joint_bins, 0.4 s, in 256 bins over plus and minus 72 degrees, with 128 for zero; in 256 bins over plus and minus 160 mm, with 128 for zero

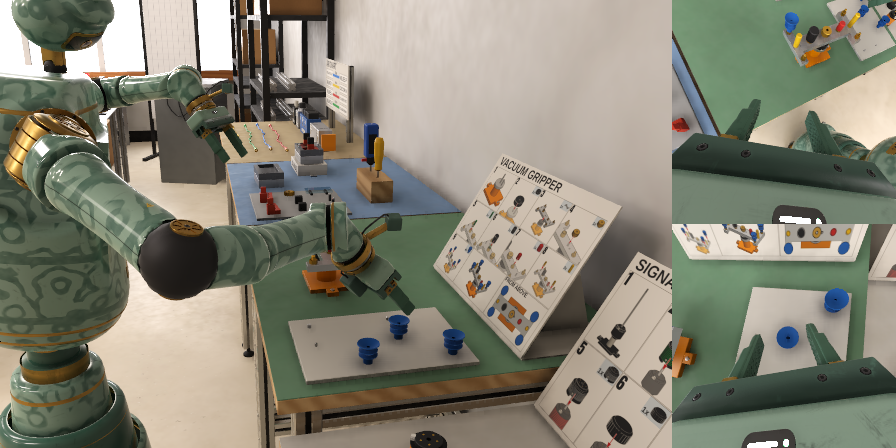R joints 65 63 -69 103 68 -57 -130, 587 -323 86, 64 15 -76, 21 -98 -2, 60. L joints 79 85 -62 134 -106 69 -15, 424 258 238, 44 -46 -77, -72 -70 1, 64. Torso joints 322. Base. Camera 151 -1218 555, 32 89 -32, 94 -34 0

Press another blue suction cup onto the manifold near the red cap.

127 128 128 127 126 130 127 139 128 128 128 128 128 128 128 148 128 128 128 128
